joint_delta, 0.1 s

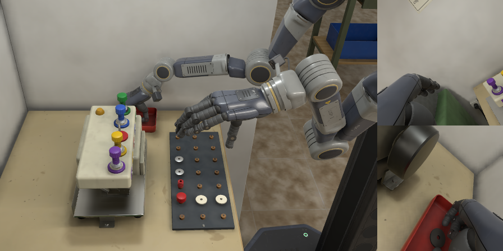R joints 19 31 -3 47 13 -42 -19, 610 -340 767, 0 -1 -100, 100 -8 0, 24, tips 16 20 106, 16 74 108, 7 43 74, -10 40 65, -22 39 59. L joints -55 29 60 136 -9 -84 -22, 467 191 1138, 47 0 -88, -88 -1 -47, 96, tips 15 12 123, 21 -106 124, 4 -106 125, -13 -107 122, -28 -104 102. Torso joints 667. Base. Camera 610 819 1661, -13 -78 -62, -99 14 4

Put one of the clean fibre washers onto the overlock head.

R501497500525495479506501t500500500i500500500m500500500r500500500l500500500 B500500500
